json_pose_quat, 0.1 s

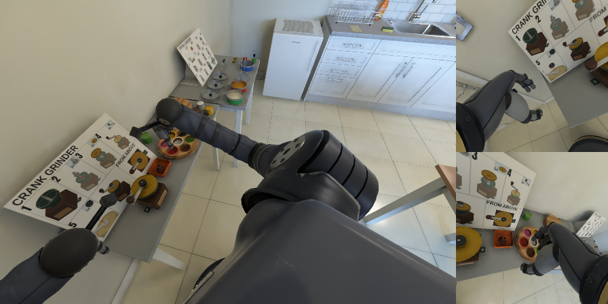R 558 -276 233, 0 0 -100, 99 -17 0, 40, tips 15 9 125, 15 84 125, 6 43 74, -10 40 66, -21 39 60. L 443 86 200, 0 1 -100, -92 -38 0, 50, tips 15 -14 124, 24 -79 125, 7 -79 125, -10 -40 66, -21 -39 60. Base. Camera 95 -61 731, 37 -50 -78, -80 -59 0
{"right": {"position": [0.558, -0.276, 0.233], "rotation": [0.002, -0.766, -0.643, 0.001], "gripper": 0.040, "thumb": [0.015, 0.009, 0.125], "index": [0.015, 0.084, 0.125], "middle": [0.006, 0.043, 0.074], "ring": [-0.010, 0.040, 0.066], "little": [-0.021, 0.039, 0.060]}, "left": {"position": [0.443, 0.086, 0.200], "rotation": [0.002, -0.831, 0.556, 0.002], "gripper": 0.050, "thumb": [0.015, -0.014, 0.124], "index": [0.024, -0.079, 0.125], "middle": [0.007, -0.079, 0.125], "ring": [-0.010, -0.040, 0.066], "little": [-0.021, -0.039, 0.060]}, "base": [0.000, 0.000, 0.000]}

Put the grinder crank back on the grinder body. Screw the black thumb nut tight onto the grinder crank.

{"done": true}
